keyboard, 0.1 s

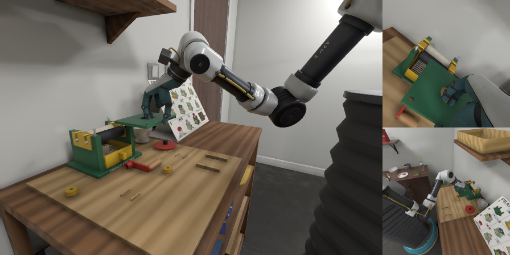R -98 136 530, -2 100 1, -89 -2 45, 34, tips 15 22 124, 24 71 125, 7 71 125, -10 42 56, -22 41 51. Base. Camera 303, 1 29 96, 100 -2 0

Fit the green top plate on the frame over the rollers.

> a21 r1 x14
